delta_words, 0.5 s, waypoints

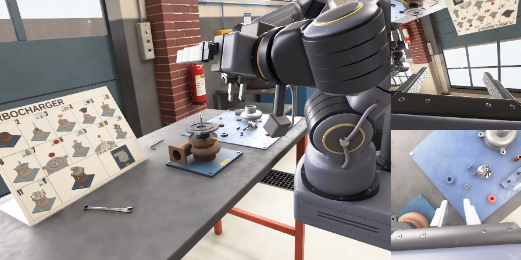R 128 222 1003, -12 94 33, 96 2 28, 31. L 28 43 471, -53 7 85, -83 -27 -49, 110. Base. Camera 394, -3 32 95, 100 10 0

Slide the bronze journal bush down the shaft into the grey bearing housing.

R right 137 down 38 away 142 tipaway 20 ccw 4 tipleft 6 L right 1 tipaway 0 B500500500
